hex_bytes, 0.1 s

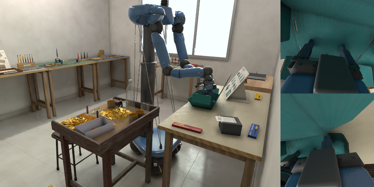R 579 503 1464, 22 97 -14, -51 0 -86, 0. L 583 582 1620, 0 100 0, -50 0 -86, 90. Base. Camera 596, 1 30 95, 100 -2 0

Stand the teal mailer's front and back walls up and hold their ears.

79F80B800800800800FFF8008008008008008000A6800800800
